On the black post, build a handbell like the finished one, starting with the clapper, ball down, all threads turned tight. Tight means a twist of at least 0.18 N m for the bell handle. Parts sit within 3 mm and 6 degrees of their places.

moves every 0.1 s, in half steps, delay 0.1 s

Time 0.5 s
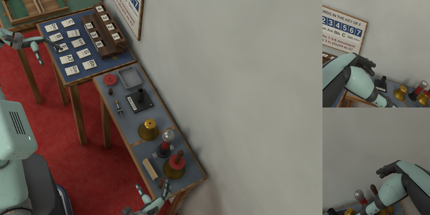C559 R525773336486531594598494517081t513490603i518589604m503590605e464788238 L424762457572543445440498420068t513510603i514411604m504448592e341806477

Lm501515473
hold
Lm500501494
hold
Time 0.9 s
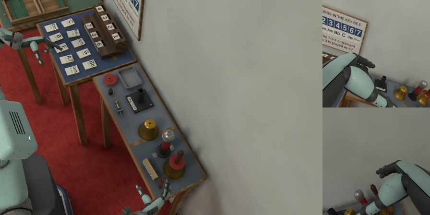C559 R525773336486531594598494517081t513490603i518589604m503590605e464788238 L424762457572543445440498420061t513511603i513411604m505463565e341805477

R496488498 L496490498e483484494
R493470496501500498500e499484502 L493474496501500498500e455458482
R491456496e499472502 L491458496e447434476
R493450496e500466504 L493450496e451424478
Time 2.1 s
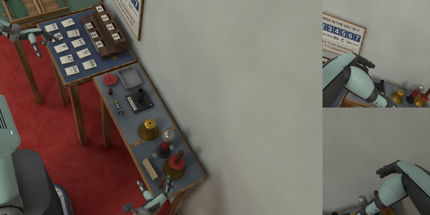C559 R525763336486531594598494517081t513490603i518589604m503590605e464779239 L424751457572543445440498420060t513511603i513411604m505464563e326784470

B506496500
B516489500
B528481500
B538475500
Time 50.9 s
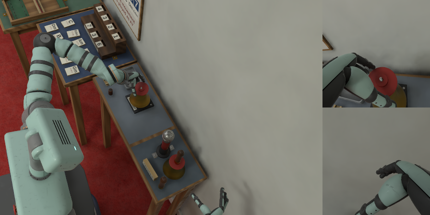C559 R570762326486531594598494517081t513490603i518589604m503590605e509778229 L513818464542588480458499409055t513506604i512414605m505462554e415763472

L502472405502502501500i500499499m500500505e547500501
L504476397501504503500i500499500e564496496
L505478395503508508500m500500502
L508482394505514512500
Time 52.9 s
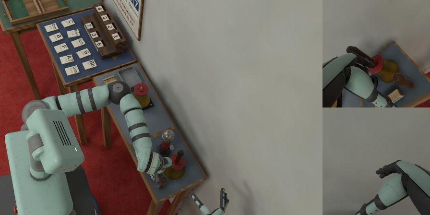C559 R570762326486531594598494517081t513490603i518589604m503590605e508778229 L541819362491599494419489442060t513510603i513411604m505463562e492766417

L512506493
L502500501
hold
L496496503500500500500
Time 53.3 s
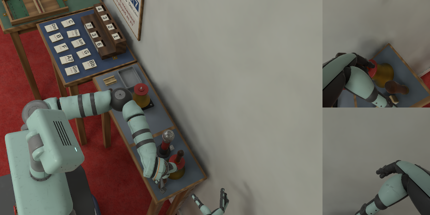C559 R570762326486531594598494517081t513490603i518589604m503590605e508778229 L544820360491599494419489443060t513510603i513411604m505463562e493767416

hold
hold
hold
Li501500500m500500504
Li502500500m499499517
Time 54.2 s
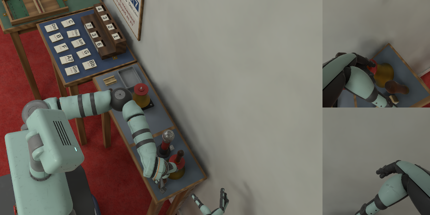C559 R570762326486531594598494517081t513490603i518589604m503590605e509778229 L544821360491599494419489443075t513510603i517410604m503435603e493767416

Lm500483500
hold
L497498501t500498501i500507502m500503500
L497510501t500492501i500512501m500511500
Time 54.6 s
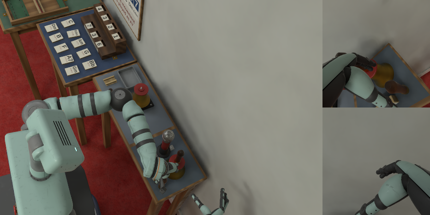C559 R570762326486531594598494517081t513490603i518589604m503590605e509778229 L544821360491599494419489443081t513510603i518411604m503411605e493767415

L495524502t500488501i500515501m500512500
L493532501t500489501i500511500m500511500
L494532499t500491500i500511500m500512500e502534501
L496528500t500495499i500511500m500512500
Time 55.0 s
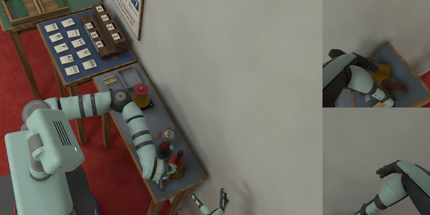C559 R570762326486531594598494517081t513490603i518589604m503590605e509778229 L543827360491599494419489443059t513498606i518427606m503425606e493772416

L496524500t500497498i500511500m500512500
L496518500t500493500i500512500m500512500
L496512500t500490500i500511500m500513500
L496506500t500489500i500507500m500506500
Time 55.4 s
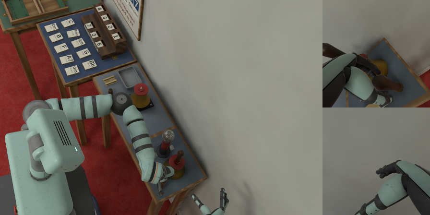C559 R570762326486531594598494517081t513490603i518589604m503590605e509778229 L543832360491599494419489443038t513491605i518441606m503440606e493776415

Lt500490500i500504500m500505500
Lt500488500
Lt500498499i500505499m500502499
Lt501493498i500510497m500505498
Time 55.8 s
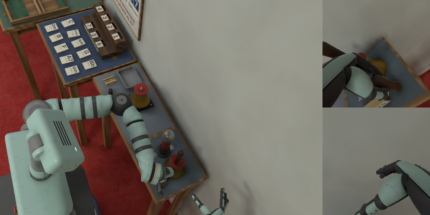C559 R570762326486531594598494517081t513490603i518589604m503590605e509778229 L543833360491599494419489443024t513482605i518445606m503445606e493776415

Lt501487496i499514495m500507497
Lt501485496i499511496m500505498
Lt502482496i499513496m500507498
hold
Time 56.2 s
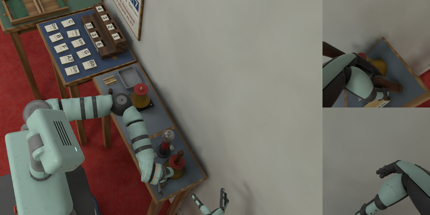C559 R570762326486531594598494517081t513490603i518589604m503590605e509778229 L543833360491599494419489443022t513483604i517448605m503448605e493776415

hold
L497484501t501482496m501506498
L498470499
L499456497498494499500
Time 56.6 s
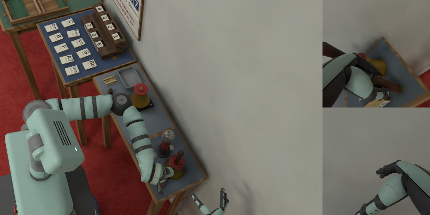C559 R570762326486531594598494517081t513490603i518589604m503590605e509778229 L543832360491599494419489443022t513483605i517449606m503449605e493775415

L500444496498488499500
L499432497500484500500
L496426504500482500500
L487432531500476500500
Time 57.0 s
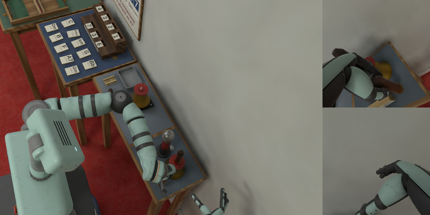C559 R570762326486531594598494517081t513490603i518589604m503590605e509778229 L543819359492599493424489435022t513483605i517449606m504448606e493763413

L476442562500470500500
L470452583500466500500
R496496503 L468460591500466500500e471460555
L467464589502466501500e468460551
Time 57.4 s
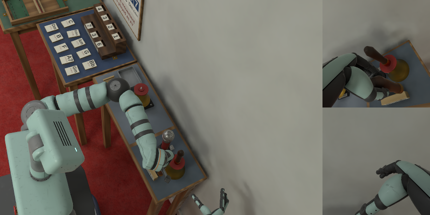C559 R570762326486531594598494517081t513490603i518589604m503590605e509778229 L539807373494599491441489420022t513483605i517449606m504448606e487751423

L469466585501464503500e461440534
L468468582501464503500e451426527
L469468581502464501500e447424516
L471466582500464500500e449430508
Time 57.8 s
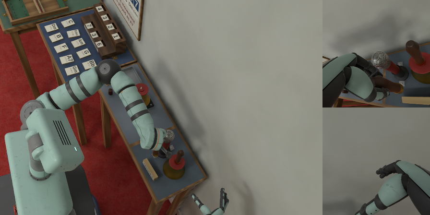C559 R570762326486531594598494517081t513490603i518589604m503590605e508778229 L533801389496599489461489408022t513483605i517449606m504448606e479741429

L470468583500464500500e448436506
L473478587501464503500e454450502
L476486589501464503500e465472512
L482492591500464500500
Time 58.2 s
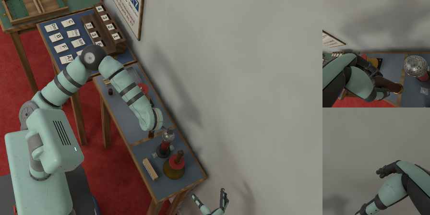C559 R570762326486531594598494517081t513490603i518589604m503590605e509778229 L526795409499599488491488401022t513483605i517449606m504448606e465725432

L483498594500464500500
L481502598502464501500
L480500599502466501500
L480500599500466500500
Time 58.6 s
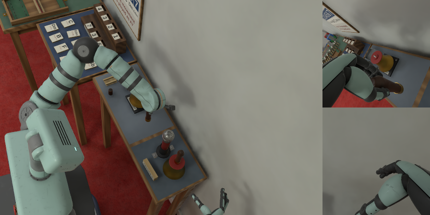C559 R570762326486531594598494517081t513490603i518589604m503590605e508778229 L523795430502599488518488402022t513483605i517449606m504448606e459726440

L482500600500468500500
L483500594502472501500
L484500586503478499500e488522530
L485500575503484499500e489528532
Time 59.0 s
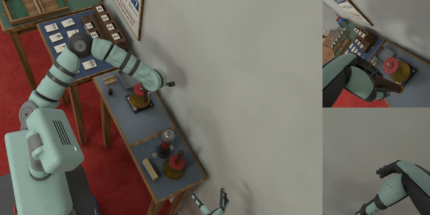C559 R570762326486531594598494517081t513490603i518589604m503590605e508778229 L520796448504599489538488408022t513483605i517449606m504448606e456728445

L487500567502490501500
L488500556500494500500
L489502546
L491506531
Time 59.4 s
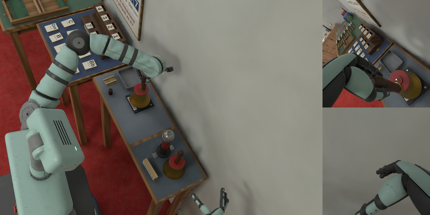C559 R570762326486531594598494517081t513490603i518589604m503590605e508778229 L517797465505599489547488412022t513483605i517449606m504448606e452733452

L496510518
L497506510
hold
hold
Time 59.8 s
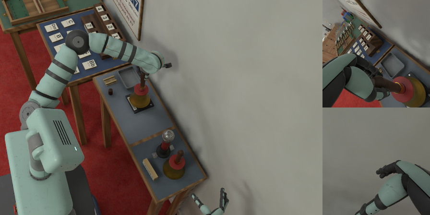C559 R570762326486531594598494517081t513490603i518589604m503590605e509778229 L516799469505599490547488412022t513483605i517449606m504448606e452735453

hold
L495498502502500501500
L494500504
L495502502501500503500
L496504500
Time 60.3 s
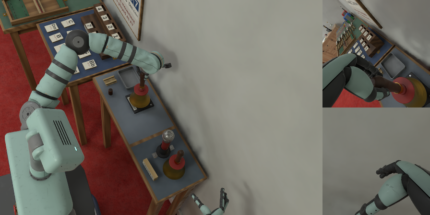C559 R570762326486531594598494517081t513490603i518589604m503590605e509778229 L516799469505599490547489412022t513483605i517449606m504448606e452735453

L498506499
L498506499
L497504501
L497504501
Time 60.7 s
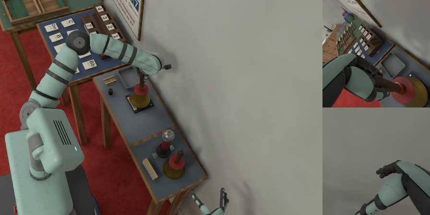C559 R570762326486531594598494517081t513490603i518589604m503590605e509778229 L516801469504599491547490412022t513483605i517449606m504448606e452736453

L496504500
L496504498
hold
L497498501
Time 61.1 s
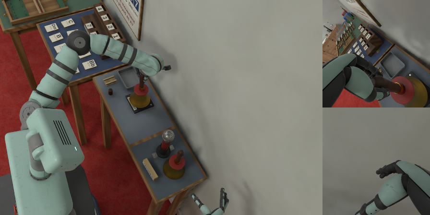C559 R570762326486531594598494517081t513490603i518589604m503590605e508778229 L516803469504599491547490412022t513483605i517449606m504449606e453736453

hold
hold
L498498499500524500500
L500498500500550500500
L502498501498578499500
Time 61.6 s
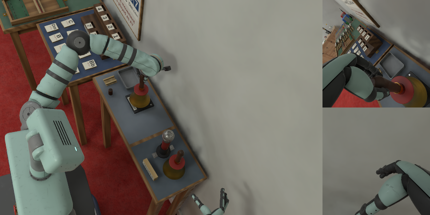C559 R570762326486531594598494517081t513490603i518589604m503590605e509778229 L516803469502600490535490407022t513483605i517449606m504448606e449737456

L503500499498604499500
L502498496501616498500
L502498496501616498500
L501500494498616499500
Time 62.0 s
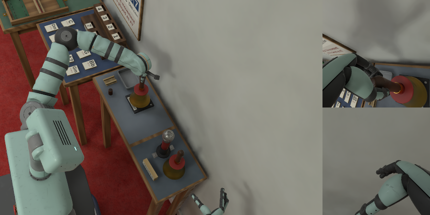C559 R570762326486531594598494517081t513490603i518589604m503590605e509778229 L517803468495599491459490409022t513483605i517449606m504449606e434745465

L499498493498618499500
L496498494499618497500
L496500494498616499500
L496498494500618500500e502516505
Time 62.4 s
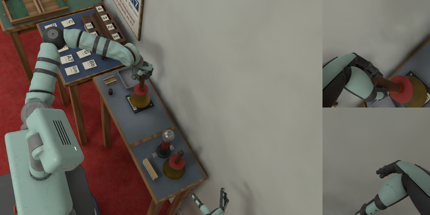C559 R570762326486531594598494517081t513490603i518589604m503590605e509778229 L517803467490599499404490474022t513483605i517449606m504449606e425751469

L496498496498618499500
L494500495498616499500
L494498495498614499500
L493498496497606501500
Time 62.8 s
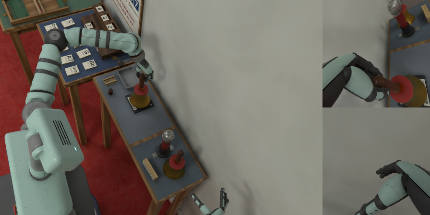C559 R570762326486531594598494517081t513490603i518589604m503590605e509778229 L516803467493599508419490558022t513483605i517449606m504449606e431756470

L493498496499594502500e568532493
L495498497500574500500e556550494
L496498500500538500500
hold
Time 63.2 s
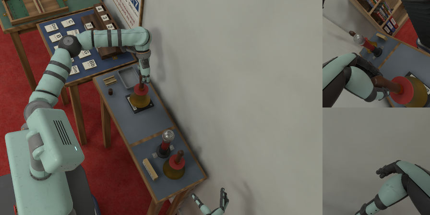C559 R570762326486531594598494517081t513490603i518589604m503590605e508778229 L516803466499600509469491595022t513483605i517449606m504449606e441763469

hold
hold
L500498504505488503500t500489498i500508498m500504499
L503496508510472507500t500498500i500501500m500501500
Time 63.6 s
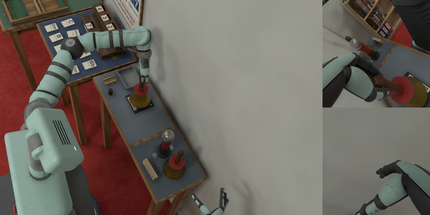C559 R570762326486531594598494517081t513490603i518589604m503590605e508778229 L516803467498599510469490595022t513483605i517449606m504448606e442763469

L502496505514440512500t500501500i500499500m500499500
L502498501518410513500t501501500i500499500m500499500
L502498501519396516500t501502499i500498499m500498499
L501498503515394519500i499498499m500498499
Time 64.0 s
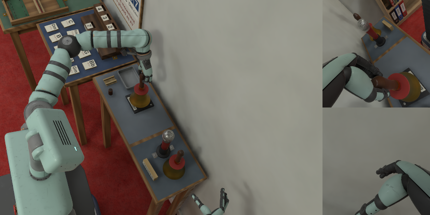C559 R570762326486531594598494517081t513490603i518589604m503590605e508778229 L516803467481597516429475565027t513485605i518446606m503446606e437759469

L502498505510394521500t500506500i499490499m500491499
L502498505505394521500t500504500i499488499m500489499
L499498506503394517500t500501500i500489499
L497498505498394513500t500497500i501496500m500497500
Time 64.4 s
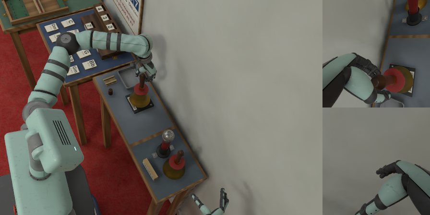C559 R570762326486531594598494517081t513490603i518589604m503590605e509778229 L516803468459591497409459493041t513489604i517436605m503436605e440754467

L496496504496394507500i501501500m500501500
L493496505499396502500e500476491
L492496503500396500500t499498500i500503500e498474490
L492496503500394500500m500501500
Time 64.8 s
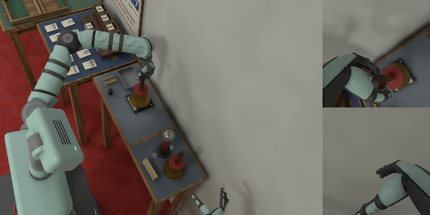C559 R570762326486531594598494517081t513490603i518589604m503590605e508778229 L516803468467589468437454437039t513487604i518434605m503435605e440750466

L492498503500394500500
L491498500501394498500
L490498497503394499500
L491496496500398500500
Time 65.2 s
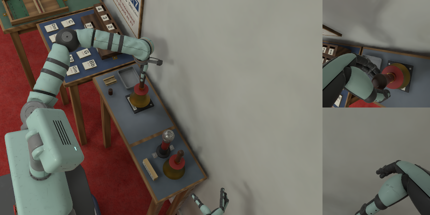C559 R570762326486531594598494517081t513490603i518589604m503590605e508778229 L516803468506589455511455412037t512485604i518436605m503436605e440744464

L493496496500414500500
L495496497500432500500
L496498496500440500500e519476480
L496498496500454500500e521462470
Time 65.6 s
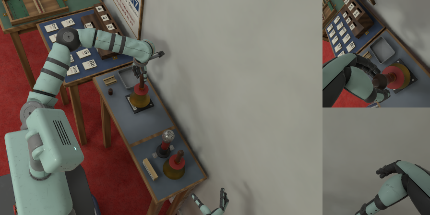C559 R570762326486531594598494517081t513490603i518589604m503590605e509778229 L515803468531589466560455434037t512485604i518436605m503436605e442740460

L496496498500478500500
L497494501500494500500
hold
L497498501
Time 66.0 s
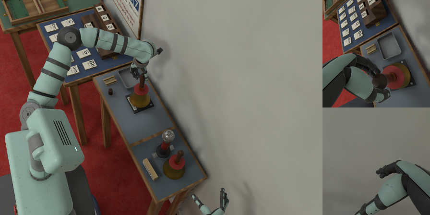C559 R570762326486531594598494517081t513490603i518589604m503590605e509778229 L515802468536589472570455445037t512485604i518436605m503436605e444737458

hold
Lt500498500i500501500m500502500
L498496499500504500500t500496500i500504500m500505500
L498496499500510500500t500496500
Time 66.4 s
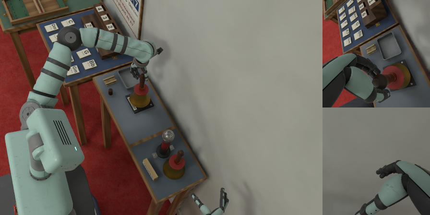C559 R570762326486531594598494517081t513490603i518589604m503590605e509778229 L515802468535589471569455444033t512484604i518438605m503438605e444737458

L499498502500520500500t500496500i500504500m500505500
L499498502500530500500t500499500i500500501m500499500
L499498502500546500500t501493499i500504500m500501500
L501498503500564500500t501487497i500508498m500503499
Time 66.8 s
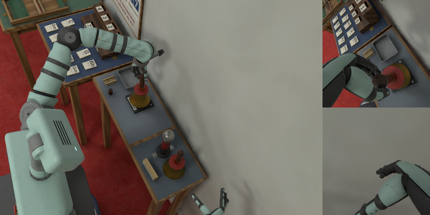C559 R570762326486531594598494517081t513490603i518589604m503590605e509778229 L516802468529589466558455432030t513482605i518439606m503441605e443738459

L503498504500588500500t501485496i500510497
L505498503500606500500t500484496i500512497m500505499e493522514
L506498501498614499500t500490498i500509498m500503499
L507498499498616499500
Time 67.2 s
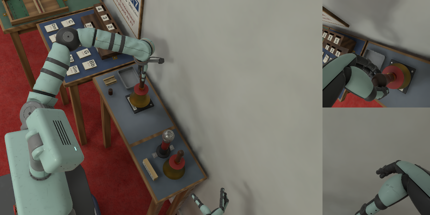C559 R570761326486531594598494517081t513490603i518589604m503590605e509778229 L516802468499589455500455411026t513480604i518440605m503442605e441742462

L506498496498618499500
L505496494498618499500t500489498
L504496493500618500500e506520505
L502498492500616500500
